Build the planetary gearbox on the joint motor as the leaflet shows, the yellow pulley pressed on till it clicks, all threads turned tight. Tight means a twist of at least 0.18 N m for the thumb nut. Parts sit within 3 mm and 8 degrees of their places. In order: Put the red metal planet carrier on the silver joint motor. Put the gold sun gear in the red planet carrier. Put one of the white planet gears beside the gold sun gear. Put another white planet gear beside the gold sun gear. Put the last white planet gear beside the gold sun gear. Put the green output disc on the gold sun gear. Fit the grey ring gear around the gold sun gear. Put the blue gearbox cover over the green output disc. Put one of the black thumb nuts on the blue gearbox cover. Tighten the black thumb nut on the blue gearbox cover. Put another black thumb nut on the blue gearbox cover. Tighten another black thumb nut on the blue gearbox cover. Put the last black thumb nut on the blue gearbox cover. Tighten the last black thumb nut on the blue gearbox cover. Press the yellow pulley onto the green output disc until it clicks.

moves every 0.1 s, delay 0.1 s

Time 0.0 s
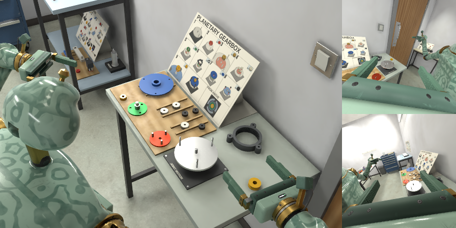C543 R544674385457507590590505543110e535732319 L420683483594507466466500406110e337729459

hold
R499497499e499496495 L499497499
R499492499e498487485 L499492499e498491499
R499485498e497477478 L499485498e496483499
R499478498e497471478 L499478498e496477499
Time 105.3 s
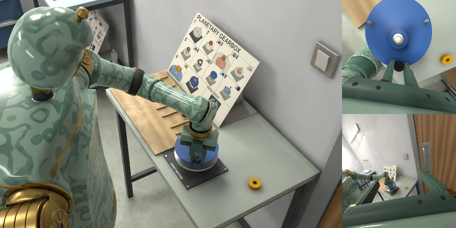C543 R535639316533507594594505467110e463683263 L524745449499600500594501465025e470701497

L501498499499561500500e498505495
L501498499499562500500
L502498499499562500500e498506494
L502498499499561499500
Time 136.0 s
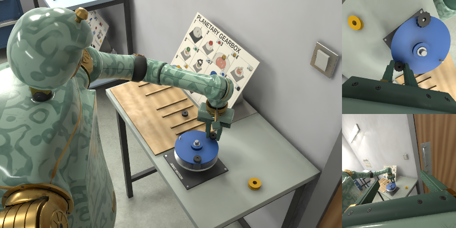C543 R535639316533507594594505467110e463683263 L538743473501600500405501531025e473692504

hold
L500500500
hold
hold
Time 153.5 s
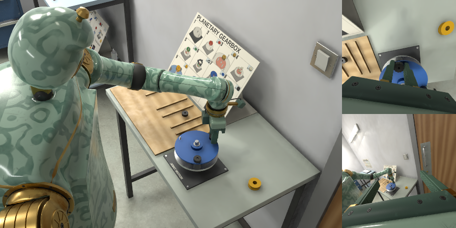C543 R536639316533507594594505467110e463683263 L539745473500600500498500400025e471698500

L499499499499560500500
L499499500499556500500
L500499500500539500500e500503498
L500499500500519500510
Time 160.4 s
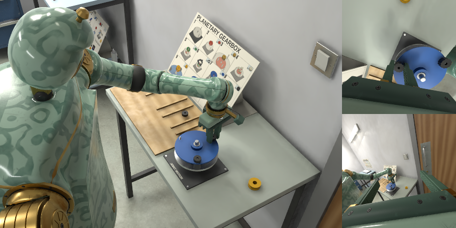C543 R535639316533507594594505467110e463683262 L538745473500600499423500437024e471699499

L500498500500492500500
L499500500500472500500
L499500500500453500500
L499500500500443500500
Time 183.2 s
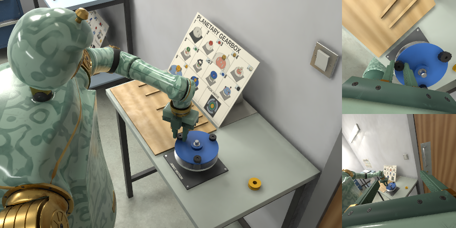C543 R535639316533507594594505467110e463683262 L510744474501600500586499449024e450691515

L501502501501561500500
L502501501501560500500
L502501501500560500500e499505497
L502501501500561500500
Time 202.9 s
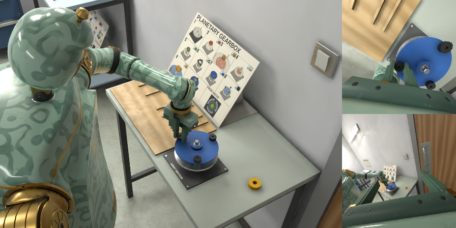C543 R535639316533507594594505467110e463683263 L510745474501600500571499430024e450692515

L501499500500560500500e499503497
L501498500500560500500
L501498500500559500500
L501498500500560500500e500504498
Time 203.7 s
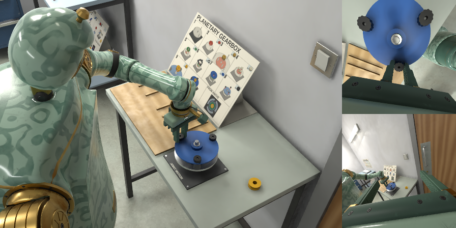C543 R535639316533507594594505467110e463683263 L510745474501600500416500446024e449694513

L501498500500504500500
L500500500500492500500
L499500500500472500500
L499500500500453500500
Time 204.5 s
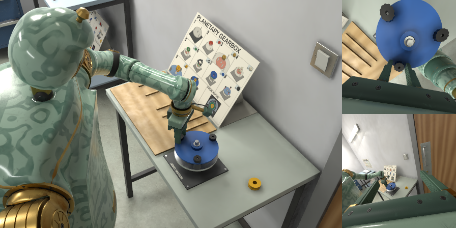C543 R535639316533507594594505467110e463683263 L511745474500600500479500402034e450693514

L499499500500442500500
L499500500500442500500
L500500500500442500500e501498501
L500499500500442499500
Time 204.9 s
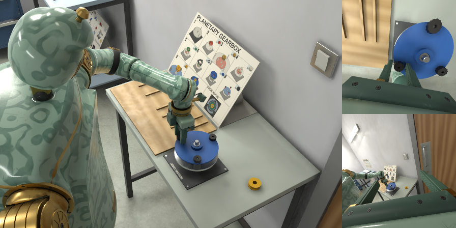C543 R535639316533507594594505467110e463683263 L510745474500600500551500414034e450692514

L500499500500442500500
L500500500500442500500e501499501
L500500500500442500500
L499500500500443500500
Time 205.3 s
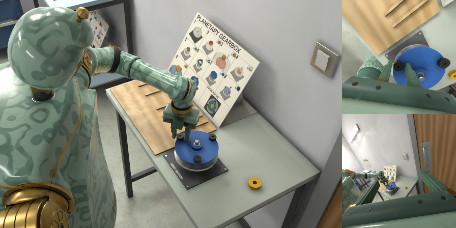C543 R535639316533507594594505467110e463683263 L511745474501600500598499481034e450691515

L499499500500443500500e500498501
L499499500500442500500
L500500500500442500500
L500500500500442500500
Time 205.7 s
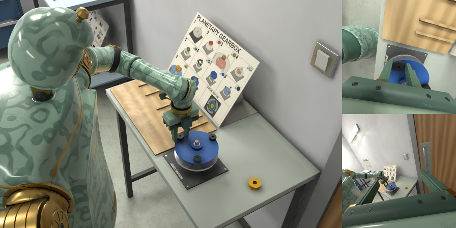C543 R535639316533507594594505467110e463683263 L510745474500600500580500559034e451690515

L500500500500442499500e500499501
L500499500500442499500
L499499500500442500500
L500499500500442500500e501499500
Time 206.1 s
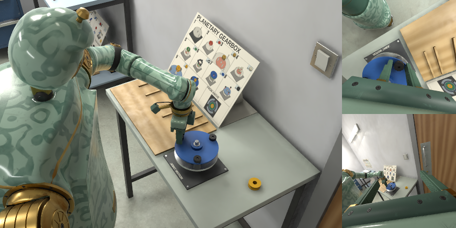C543 R535639316533507594594505467110e463683263 L510745474501600500509500600034e451689516

L500500500500442500500
L500500500500443500500
L499500500500443500500
L499500500500446499466e499499501
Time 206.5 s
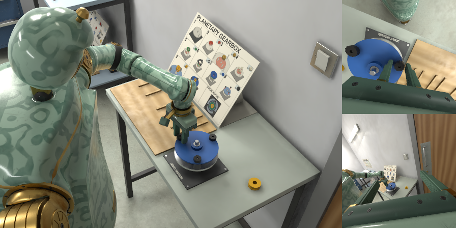C543 R535639316533507594594505467110e463683263 L511745474500600500425500566034e452688517

L499500500500462499500
L500499499500481500500
L500499499500493500500
hold
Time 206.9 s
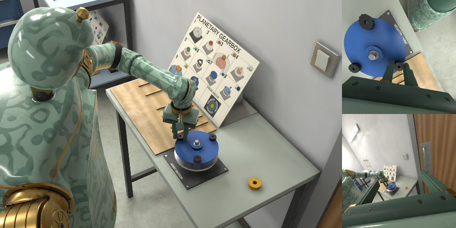C543 R535639316533507594594505467110e463683263 L510745474500600501403500525025e452688517

hold
L500499500499503500500
L500499499499510500500
L500500499500530500500
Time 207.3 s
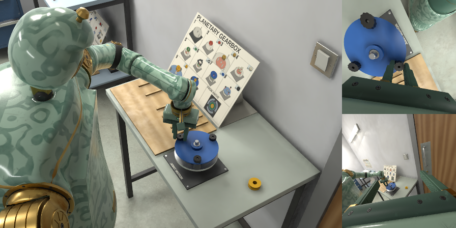C543 R535639316533507594594505467110e463683263 L510745474500600500403500525025e452688517

L500500499500550500500
L500500500500560500500e498504498
L500500500500562500500
L500500500500562500500
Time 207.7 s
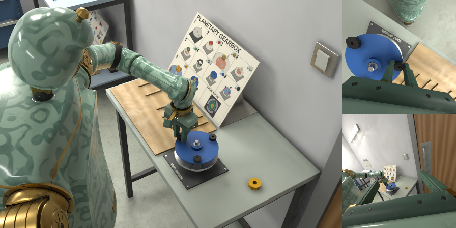C543 R535639316533507594594505467110e463683263 L510745474501600500435500576025e451688516

L500500500500561501500
L500500500500561501500e499504498
L500500500500561500500
L500500500500561500500
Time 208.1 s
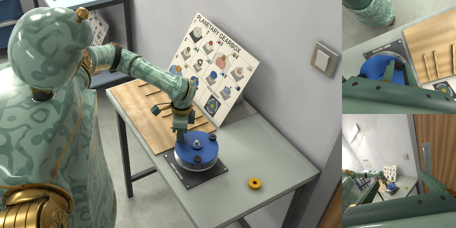C543 R535639316533507594594505467110e463683263 L510745474500600500518500598024e451689516

L500500500500561500500
L500500501500562500500e499504498
L500500501500562500500
L500500501500561500500
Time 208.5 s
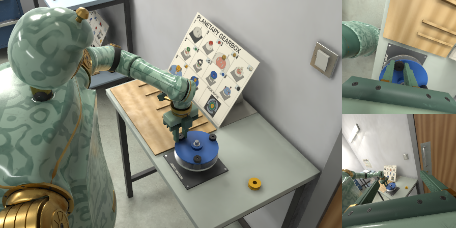C543 R535639316533507594594505467110e463683263 L510745474501600500588499548024e451690515

L501500501500560500500e499503498
L501500501501561500500
L501500501501561500500
L501500501500562500500e499504498
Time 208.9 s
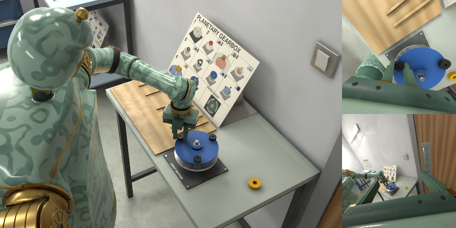C543 R535639316533507594594505467110e463683263 L510745474501600500593499463024e450691515

L501500500500563500500
L500500500500562500500
L500500500500560500500e499503497
L500500500500547500500
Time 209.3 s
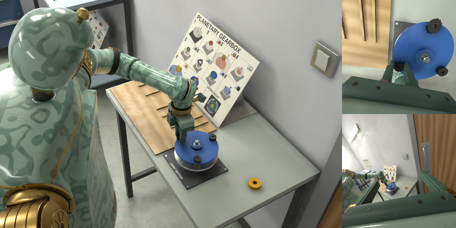C543 R535639316533507594594505467110e463683262 L511745474501600500530500405026e450692514

L499500500500531500500
L499500500500521500500
L500500501500517500500
L500500500500516500500
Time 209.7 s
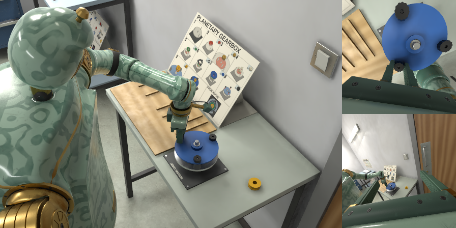C543 R535639316533507594594505467110e463683263 L510745474501600500479500402025e449693514

L500500501500515500500
L500500501500514500500
L500499501501514500500e500503498
L500499501501515500500
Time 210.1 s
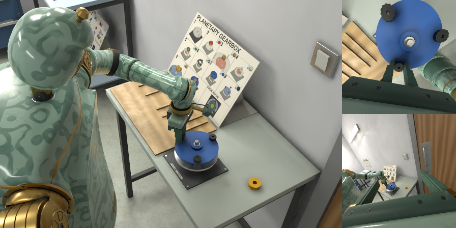C543 R535639316533507594594505467110e463683263 L511745474501600499459500409025e449693514

L500499501500515500500
L500500501500515500500
L500500501500513500500
L500500501501508500500
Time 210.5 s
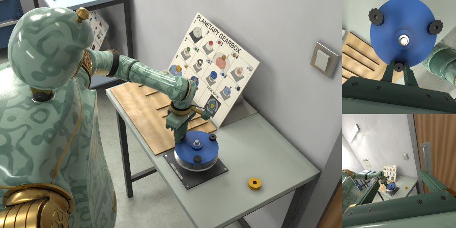C543 R535639316533507594594505467110e463683263 L511745474501600500441500419025e449694513

hold
hold
L500500501500506500500
L500500501500512500500
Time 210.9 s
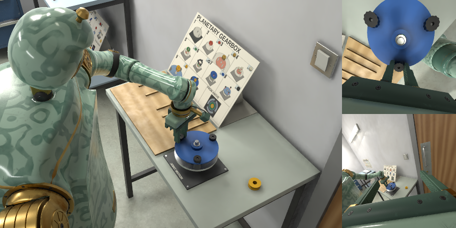C543 R535639316533507594594505467110e463683263 L510745474500600500436500423025e449694513

L500500501500514500500
L500499501500512500500
L500499501500508500500
hold
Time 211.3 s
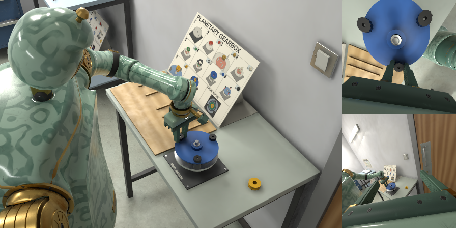C543 R535639316533507594594505467110e463683263 L510745474500600500424500435025e449694513

hold
L500499501500505500500
L500499501500511500500
L500500501500513500500
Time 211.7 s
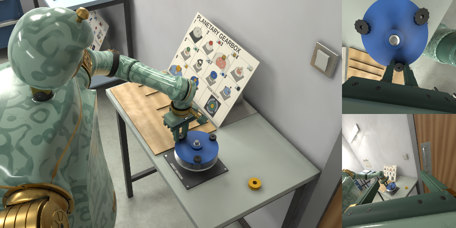C543 R535639316533507594594505467110e463683263 L510745474500600500421500439025e449694513

L501500501500512500500e499503498
L501500501501508500500
hold
L500500501500502499500
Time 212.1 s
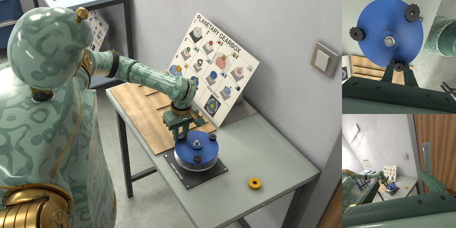C543 R535639316533507594594505467110e463683263 L510745474500600500412500452025e449695513

hold
hold
L500499501501500500510
hold
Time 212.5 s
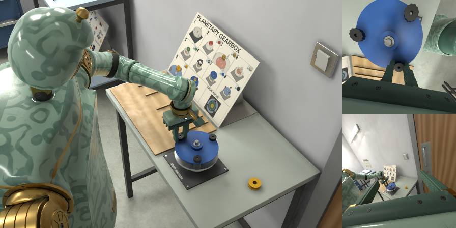C543 R535639316533507594594505467110e463683263 L510745474500600500412500453024e449695513

hold
L500500500
hold
hold
L500490500
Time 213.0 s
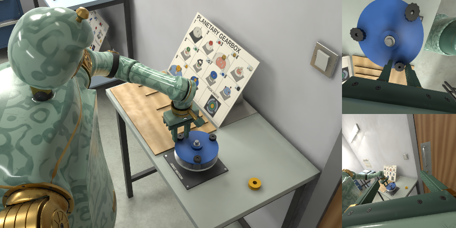C543 R535639316533507594594505467110e463683263 L511745474500600501412501453034e449695513

L502480499499499499500
L512473494499492496500
L525474488500485493500
L538484481499480492500
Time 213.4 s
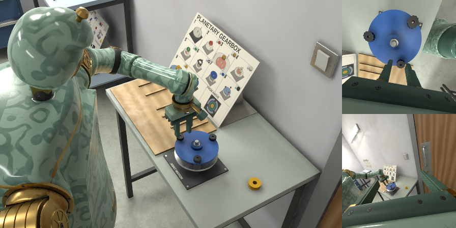C543 R535639316533507594594505467110e463683263 L514736472504600500416504446034e452692514

L547498478498478491519e530519474
L549508476497478490500e527525467
L548512476496479489500e523525464
L548515476495479489500
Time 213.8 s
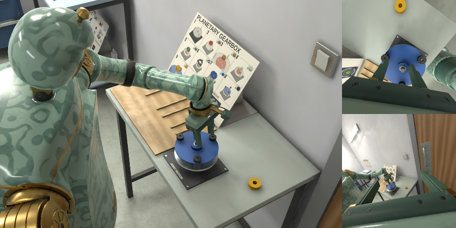C543 R536639316533507594594505467110e463683263 L533736463517599500437511423053e464698505

L548517476495478489500
L547518476494478490500
L547519476494479489500
L547520477493479489500
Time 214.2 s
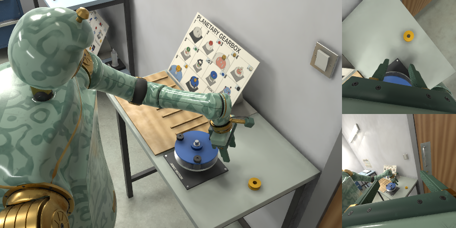C543 R535639316533507594594505467110e463683263 L553743453530595500466510407053e473705489

L546520477492480489500
L542521479492481490500
L535522482493483491500
L522521489495489493500
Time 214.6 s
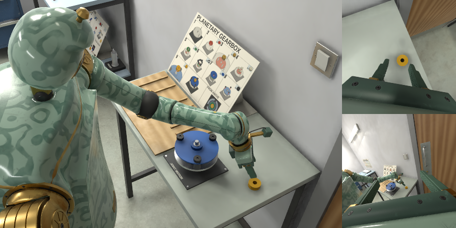C543 R535639316533507594594505467110e463683263 L572752444542591500494503400053e481707475

L509518496
L501512500499499498500
hold
hold
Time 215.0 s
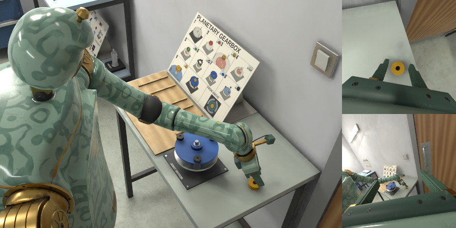C543 R535639316533507594594505467110e463683263 L576758442546589500501499400053e483707470

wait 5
L499500500
hold
hold
L500500501
hold
L498506500
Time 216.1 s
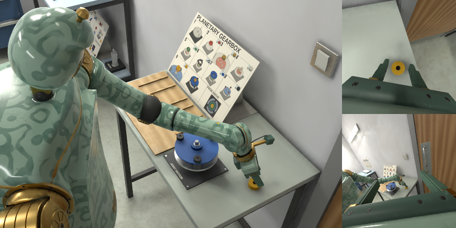C543 R535639316533507594594505467110e463683263 L576758443546589500501499400053e483708470

L494516498
L493522497501500500500
L496519499
L498512500
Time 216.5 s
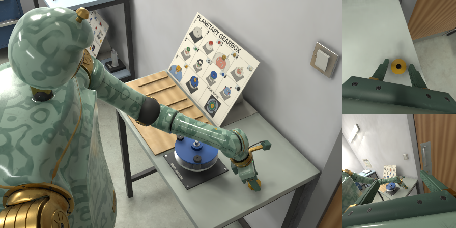C543 R535639316533507594594505467110e463683263 L574765442546589501501500400053e482709469

L499505500
hold
hold
L500499500500500500475
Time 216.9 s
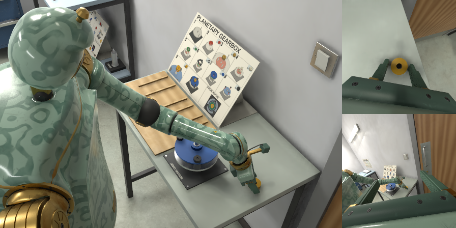C543 R535639316533507594594505467110e463683263 L574767442546589501501500400053e481709469

hold
hold
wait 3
L500490500
L498480501e497502503
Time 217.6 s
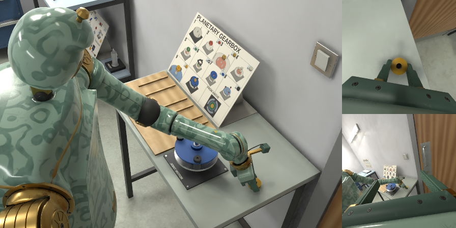C543 R535639316533507594594505467110e463683263 L574767442546589501501500400040e482709469

L490470505500499500500
L480466510500498500500
L471466516500498500500
L464470519500498500500
